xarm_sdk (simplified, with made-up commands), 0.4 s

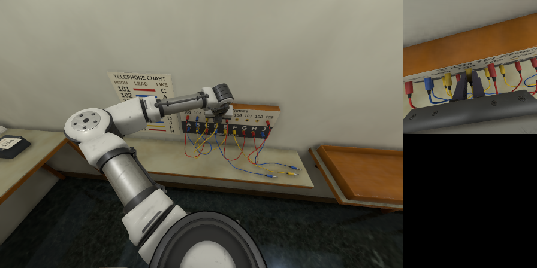R 770 -16 263, 50 0 -87, 0 -100 0, 12. Base. Camera 251 8 688, 70 7 -71, 10 -99 0
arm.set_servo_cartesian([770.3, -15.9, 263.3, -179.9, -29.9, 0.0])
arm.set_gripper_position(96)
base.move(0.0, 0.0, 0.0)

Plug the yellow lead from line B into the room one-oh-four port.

arm.set_servo_cartesian([770.5, -16.0, 263.1, -180.0, -30.2, 0.0])
arm.set_gripper_position(205)
